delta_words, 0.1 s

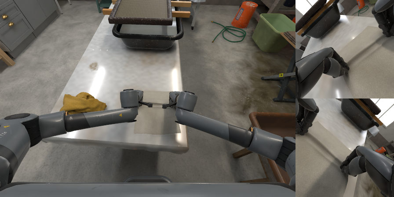R 139 654 410, 0 100 -2, -5 2 100, 0, tips 15 44 123, 24 49 125, 6 49 124, -13 48 121. L -48 653 418, 0 100 -3, -12 -3 -99, 0, tips 15 -44 123, 24 -50 125, 6 -48 124, -13 -48 121. Base. Head 0 55. Camera 1394, 0 82 58, 100 0 0

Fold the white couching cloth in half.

R right 1 up 4 tipaway 0t506531484i498480490m500491495r501500500 L left 1 up 3 tipaway 0t506468483i498520490m500509495r500500500 B500500500 E501500
